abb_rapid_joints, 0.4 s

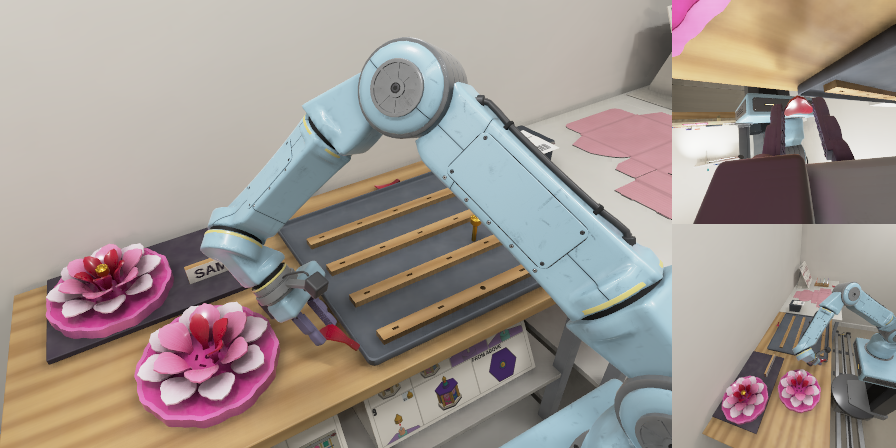R joints -14 52 30 94 -49 96 -17, 433 232 60, -50 -36 -78, 63 -77 -5, 29. Torso joints 530. Base. Camera -27 386 615, 74 -32 -59, -45 -89 -8
MoveAbsJ [-13.8,52.3,29.9,93.6,-48.9,95.8,-16.6], vmax, fine, tool0;
g_MoveTo 28.6;
Set_torso [529.5];
Set_base [0.0,0.0,0.0];

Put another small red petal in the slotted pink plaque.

MoveAbsJ [-12.1,48.7,32.4,94.7,-47.1,92.6,-18.1], vmax, fine, tool0;
g_MoveTo 20.6;
Set_base [0.0,-0.1,0.0];
